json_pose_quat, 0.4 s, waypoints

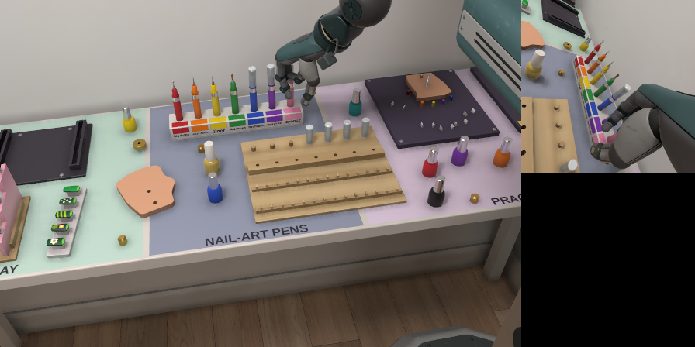R 405 323 103, 0 0 -100, 75 66 0, 10, tips 15 29 124, 15 65 125, 6 42 73. Base. Camera -391 500 674, 72 -9 -68, -17 -98 -5
{"arm": {"position": [0.405, 0.323, 0.103], "rotation": [0.000, 0.412, 0.911, 0.000], "gripper": 0.010, "thumb": [0.015, 0.029, 0.124], "index": [0.015, 0.065, 0.125], "middle": [0.006, 0.042, 0.073]}, "base": [0.000, 0.000, 0.000]}

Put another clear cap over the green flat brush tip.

{"arm": {"position": [0.383, 0.302, 0.057], "rotation": [0.001, 0.413, 0.911, -0.002], "gripper": 0.009, "thumb": [0.015, 0.030, 0.124], "index": [0.015, 0.064, 0.125], "middle": [0.006, 0.043, 0.073]}}
